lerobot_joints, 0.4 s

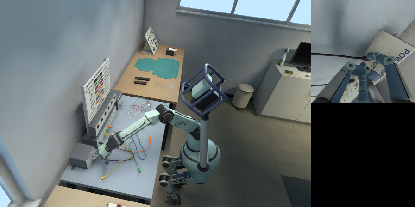R joints -35 37 69 -41 42 61, 633 339 45, 56 -3 -83, 83 -2 56, 27, tips 0 27 107, 16 9 146, -17 10 146. Torso joints 104. Base. Camera 212 1174 1236, 6 -79 -61, -98 -16 10
{"j1.pos": -35.3, "j2.pos": 37.1, "j3.pos": 69.1, "j4.pos": -41.4, "j5.pos": 41.7, "j6.pos": 60.6, "grip.pos": 19, "thumb_x.pos": 0.0, "thumb_y.pos": 26.9, "thumb_z.pos": 107.5, "index_x.pos": 16.4, "index_y.pos": 9.4, "index_z.pos": 146.3, "middle_x.pos": -16.8, "middle_y.pos": 9.6, "middle_z.pos": 146.5, "t1.pos": 103.8, "forward.pos": 0.0, "left.pos": 0.0, "turn_left.pos": 0.0}

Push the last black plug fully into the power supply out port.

{"j1.pos": -35.2, "j2.pos": 36.0, "j3.pos": 69.4, "j4.pos": -37.3, "j5.pos": 43.0, "j6.pos": 56.4, "grip.pos": 19, "thumb_x.pos": 0.0, "thumb_y.pos": 26.9, "thumb_z.pos": 106.9, "index_x.pos": 16.2, "index_y.pos": 9.4, "index_z.pos": 146.3, "middle_x.pos": -16.9, "middle_y.pos": 9.6, "middle_z.pos": 146.4, "t1.pos": 103.8, "forward.pos": 0.0, "left.pos": 0.0, "turn_left.pos": 0.0}
